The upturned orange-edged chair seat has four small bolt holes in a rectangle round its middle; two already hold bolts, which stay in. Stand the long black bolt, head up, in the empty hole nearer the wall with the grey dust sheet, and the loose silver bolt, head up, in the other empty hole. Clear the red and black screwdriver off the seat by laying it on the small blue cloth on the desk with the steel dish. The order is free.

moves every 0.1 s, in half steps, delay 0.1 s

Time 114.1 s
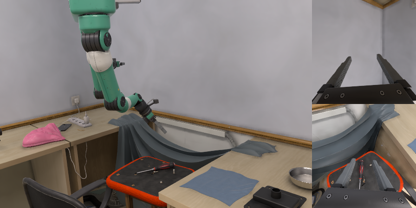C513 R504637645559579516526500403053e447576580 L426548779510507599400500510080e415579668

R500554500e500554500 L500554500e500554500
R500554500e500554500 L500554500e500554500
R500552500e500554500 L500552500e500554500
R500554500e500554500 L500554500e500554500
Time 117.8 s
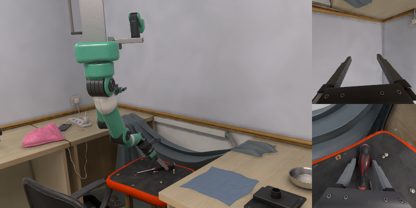C513 R504692647559579516526500404048e449618586 L426591779510507599400500510080e415623669

R500500500500500500460
hold
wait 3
R500490500
R500476500
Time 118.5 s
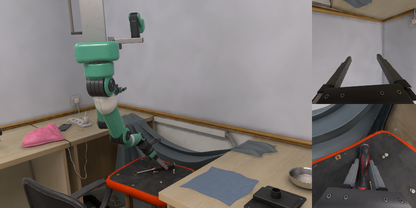C513 R504692647559579516526500404031e449618585 L426591779510507599400500510080e415623669

R501454499
R504436493504502498500
R511424483510504495500
R519422468517508494500
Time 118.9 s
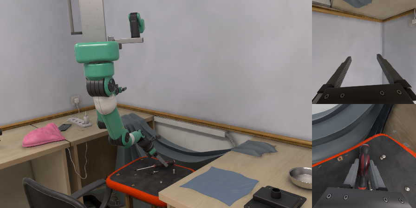C513 R504685647560579517526501403031e447620580 L426591779510507599400500510080e415623669

R532424445520514491500
R546428425522522491500
R558430406522528488500
R565434393521532489500
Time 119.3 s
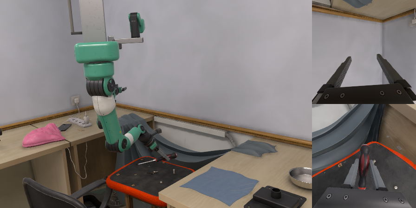C513 R510672637564574521518511402031e445624568 L426591779510507599400500510080e415623669

R569434386519536488500
R570434382518538490500
R571432380517540488500
R571434380515542490500
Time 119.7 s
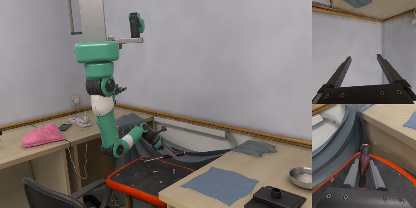C513 R521661619572568515500523403031e442625559 L426591779510507599400500510080e415623669

R573444379512544490500
R574456375507546493500
R575472370504546496500
R577484369501548499500
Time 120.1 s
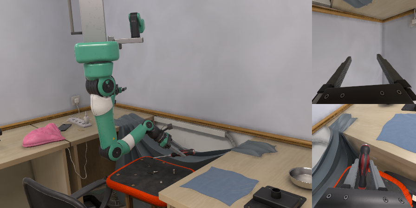C513 R533652598577564501477529407031e442625557 L426591779510507599400500510080e415623669

R578494367499548501500
R578498367499548504500
R578500367497546506500
R578500367496546507500
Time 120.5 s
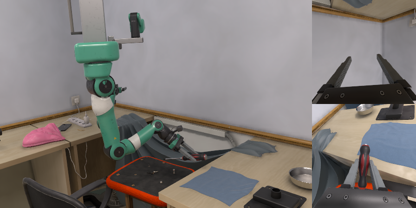C513 R545651576574565481453529417031e450624560 L426591779510507599400500510080e415623669

R577500366496544510500
R577498369496544513500
R575498370496542516500
R573498376495540517500
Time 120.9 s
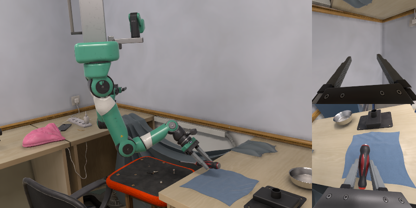C513 R558651554563569463432525431031e465620561 L426591779510507599400500510080e415623669

R563500389495534520500
R555504406495528526500
R542512429495520528500
R531518450495514528500
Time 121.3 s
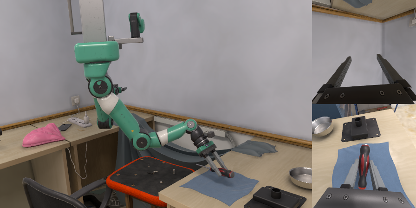C513 R568652536545574450418513445031e483611559 L426591779510507599400500510080e415623669

R519528468496508524500
R511534480499506518500
R505534489
R503528494500502506500
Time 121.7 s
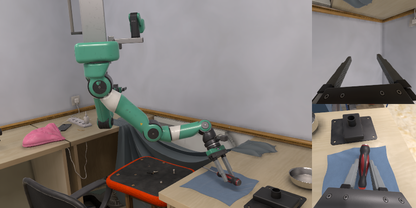C513 R571657530532578447414501449031e492603558 L426591779510507599400500510080e415623669

R500518500
hold
hold
hold
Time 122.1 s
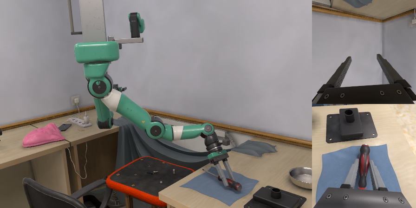C513 R571660530531579447414500450031e493602559 L426591779510507599400500510080e415623669

R500500500
R500504500
R501508499
R501512499
R501512499
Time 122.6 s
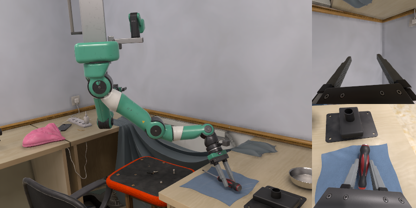C513 R571661530531579447414500450031e493601559 L426591779510507599400500510080e415623669

R501514501
R500514500
R501514501
R500514500
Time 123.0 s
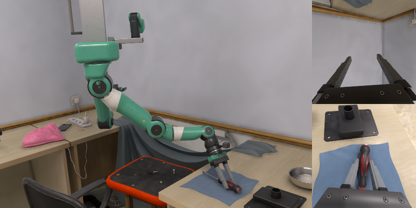C513 R571663530531579447414500450031e494601559 L426591779510507599400500510080e415623669

R500514500
R499498501
hold
hold
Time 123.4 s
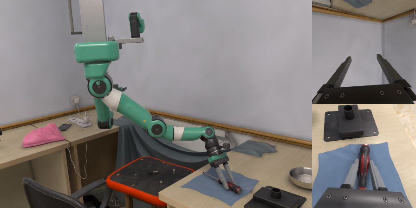C513 R572664530531579447414500450031e494600559 L426591779510507599400500510080e415623669

hold
hold
R500500500
R500500500500500500518
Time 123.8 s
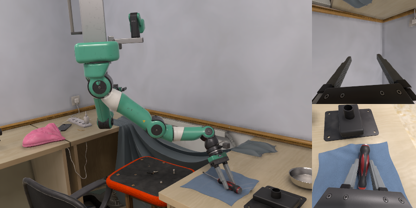C513 R572663530531579447414500450031e494601559 L426591779510507599400500510080e415623669

R500500500
hold
hold
R499496501
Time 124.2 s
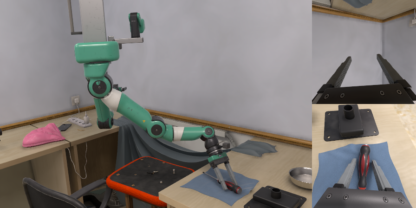C513 R572663530531579447414500450049e494601559 L426591779510507599400500510080e415623669

R499486501
R499472501
R497456503500498497500
R493452510500496492500
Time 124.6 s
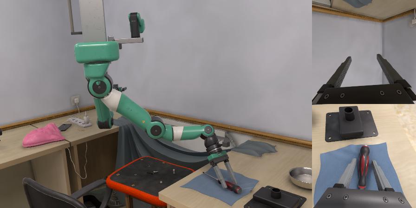C513 R571660530531579447414500449049e493602559 L426591779510507599400500510080e415623669

R484460520501492484500
R470474535504488479496
R456486552504484476500
R443492570505478474494
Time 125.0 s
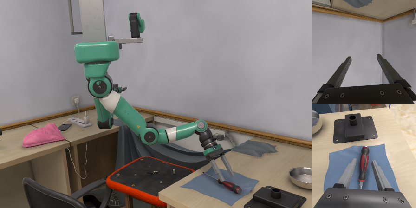C513 R567654535542576450417510444045e482611559 L426591779510507599400500510080e415623669

R430496586505470477500
R420496597505464480497
R414498606504460484500
R410498613504458487496
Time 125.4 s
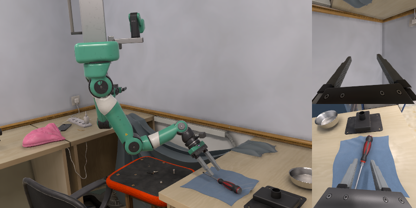C513 R555653551560571462431521431040e461622560 L426591779510507599400500510080e415623669

R409498615503454491500
R406498615501452493497
R405498616501450496500
R405500619500448497497
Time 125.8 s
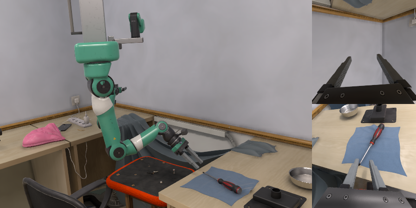C513 R540653570571568480453524415033e444625556 L426591779510507599400500510080e415623669

R406504620500446500500
R409514617499446501497
R409528615496446507500
R411544612492446509500
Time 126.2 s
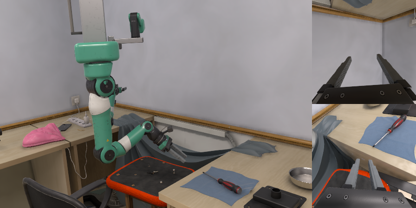C513 R524654589573568501480523405027e435625550 L426591779510507599400500510080e415623669

R411560609488448513500
R413570607485448513496
R413574607483450515500
R413574607483450515500
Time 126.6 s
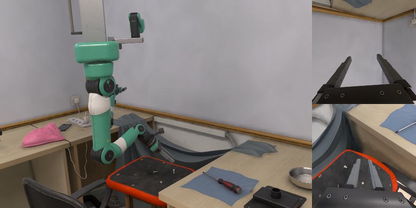C513 R510664607566573515507514401023e435625548 L426591779510507599400500510080e415623669

R414574606482450513500
R414574603482452513500
R415574602482454510500
R422572594482460510500
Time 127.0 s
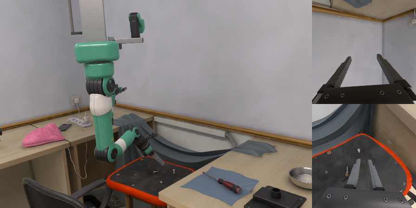C513 R496676624556580524532505406023e438626554 L426591779510507599400500510080e415623669

R434570578486466509500
R452562557487476507500
R471548533
R485532516497492503500
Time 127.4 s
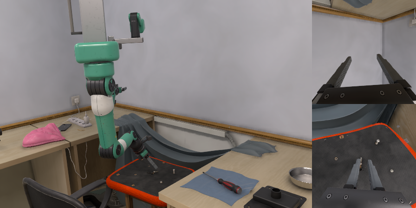C513 R487686635549583525547499412023e440625562 L426591779510507599400500510080e415623669

hold
hold
hold
hold
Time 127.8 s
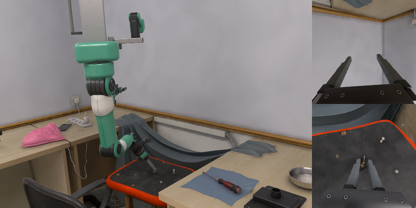C513 R487688635548584526548500412023e440625562 L426591779510507599400500510080e415623669

hold
R503502503
R504506504500502500500
R504510504
R503512503
R500514500
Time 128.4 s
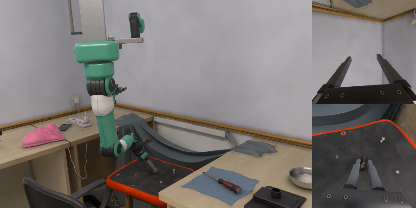C513 R487690636548584526547500412023e441625563 L426591779510507599400500510080e415623669

R501514499
R500514500
R500514500
R500514500
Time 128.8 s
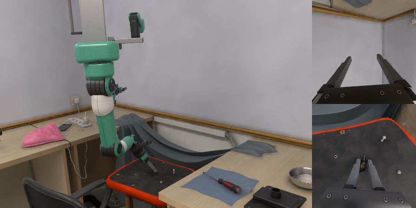C513 R487692636548584526547500412023e441625564 L426591779510507599400500510080e415623669

R500514500
R500514500
R500514500
R500500500
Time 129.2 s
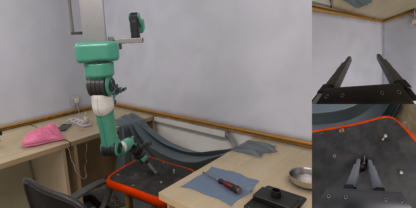C513 R487694636548584526547500412023e441625564 L426591778510507599400500510080e415623669

hold
hold
hold
hold
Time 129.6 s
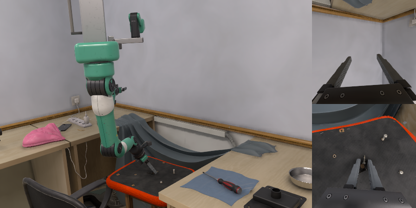C513 R487694636548584526547500412023e441625564 L426591779510507599400500510080e415623669

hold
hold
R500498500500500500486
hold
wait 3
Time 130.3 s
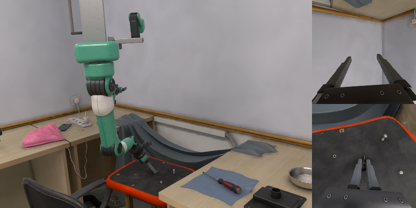C513 R487693636548584526547500412012e441625564 L426591779510507599400500510080e415623669

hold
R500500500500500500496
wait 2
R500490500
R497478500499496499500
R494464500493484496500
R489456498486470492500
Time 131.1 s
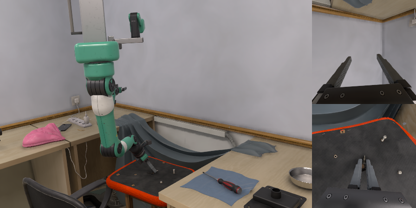C513 R487690636548584526550499413012e441625563 L426591779510507599400500510080e415623669

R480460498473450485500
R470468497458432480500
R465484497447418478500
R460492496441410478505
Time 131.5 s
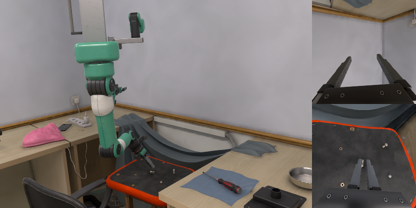C513 R483685635547584525574477437006e440625561 L426591779510507599400500510080e415623669

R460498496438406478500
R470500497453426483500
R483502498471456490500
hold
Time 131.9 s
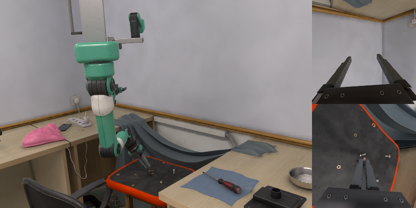C513 R477684635546586522589457484008e439625562 L426591779510507599400500510080e415623669

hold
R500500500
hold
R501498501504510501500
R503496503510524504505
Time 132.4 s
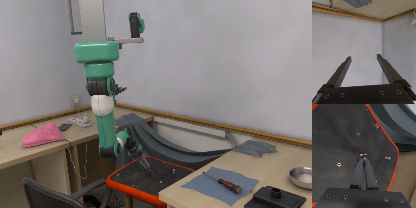C513 R477684635546586521589456485008e439625563 L426591779510507599400500510080e415623669

R503496506520548508500
R505496510531572510507
R506498514540594510500
R506502514546606510503
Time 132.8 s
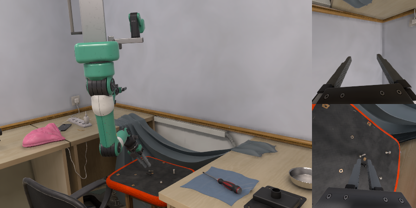C513 R478684636549586517579465449019e440624566 L426591779510507599400500510080e415623669

R508504515548612510500
R507506513550612508500
R507512513545600504500
R505518510537584502500
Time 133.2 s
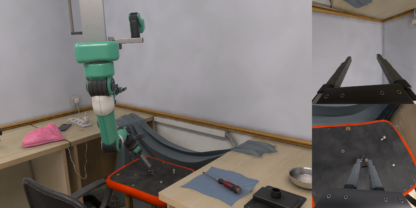C513 R479685638553585508533489406022e440623574 L426591779510507599400500510080e415623669

R502522507524556501500
R502520504514534500500
R501514501
hold
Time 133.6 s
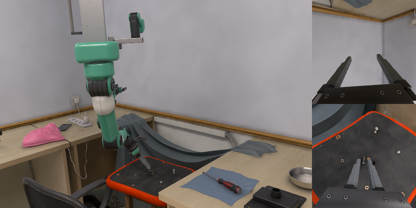C513 R480688639555584504507500400022e440621579 L426591779510507599400500510080e415623669

hold
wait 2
R500502500501502501500
R503504500501506501500
R504506501501508501500
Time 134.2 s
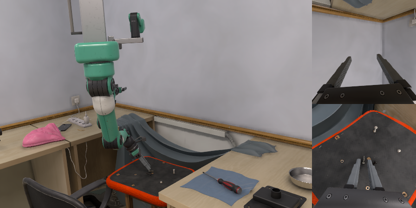C513 R480689639554584503506500400022e440621580 L426591779510507599400500510080e415623669

R504508501500508500500
R501510501
R501512501
R500512500
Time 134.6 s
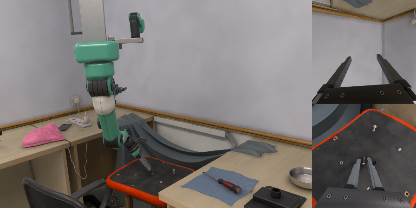C513 R480690639554584501502500400022e441620582 L426591779510507599400500510080e415623669

R500514500
R500514500
R500514500
R500514500
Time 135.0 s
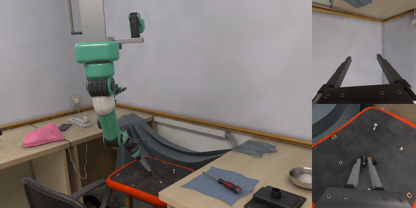C513 R480693639555584501502500400022e441620583 L426591779510507599400500510080e415623669

R500514500
R500514500
R500500500
hold
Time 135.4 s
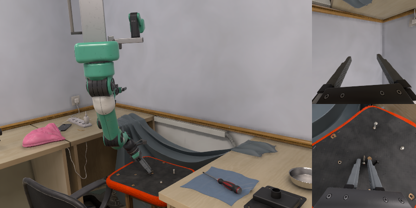C513 R480694639555584501502500400022e441619583 L426591779510507599400500510080e415623669

hold
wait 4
R500500500500500500487
hold
hold
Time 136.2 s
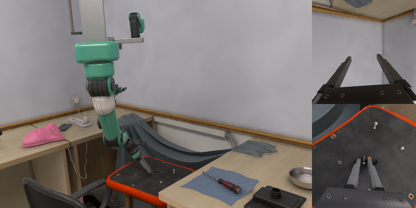C513 R480694639554584501502500400022e441620583 L426591779510507599400500510080e415623669

hold
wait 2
R500498500500500500496
hold
hold
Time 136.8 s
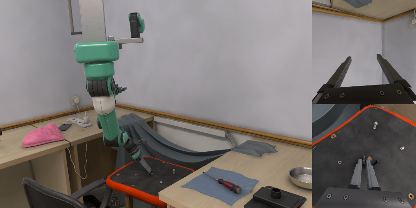C513 R480693639554584501502500400012e441620583 L426591779510507599400500510080e415623669

R500500500
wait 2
R500490500
R499480501500498500500
R496464499499490501500
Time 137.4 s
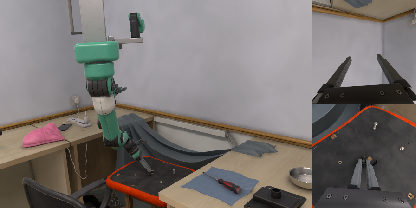C513 R480692639554584501502500400012e441620582 L426591779510507599400500510080e415623669

R494456497494478500500
R490458496484456499500
R484468493470438497500
R479482494457418496500
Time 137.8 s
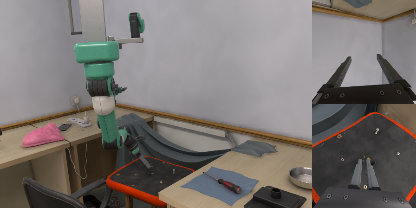C513 R479685639554584506523493403012e440622576 L426591779510507599400500510080e415623669

R474492492445408495500
R473498491439400495500
R473500491436398495500
R473500491438398496500
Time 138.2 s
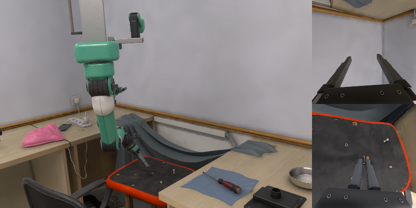C513 R474684637552585508568464436012e439623574 L426591779510507599400500510080e415623669

R473502491438398496500
R473502491438398496500
R474500492438396496500
R474500492438396496500
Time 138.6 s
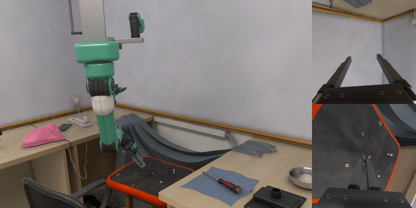C513 R470684636550587507587450499012e438623573 L426591779510507599400500510080e415623669

R473500491440396496500
R473500491440396496500
R473500491440394496500
R473500491439394498500
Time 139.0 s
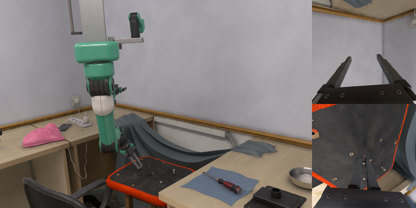C513 R465684635548588506566460563012e437623572 L426591779510507599400500510080e415623669

R474502492442396498500
R477506492446404499500
R480510492453416500500
R484514493465440500500
